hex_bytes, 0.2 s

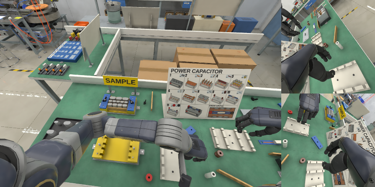R 408 445 180, -1 100 0, -85 -1 52, 23, tips 15 28 124, 24 66 125, 6 66 125, -10 41 66, -21 39 59. L 185 516 104, -1 100 0, -100 -1 -3, 35, tips 15 -22 125, 24 -72 125, 6 -72 125, -10 -40 66, -21 -39 60. Base. Head 6 50. Camera 650, 0 77 64, 100 0 0

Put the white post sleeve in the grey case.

800800800800800800C2480080080080080080080080080080080080080080080091F58787B8148048BDA08800800800800800800800800800800800800800800800800800800800800
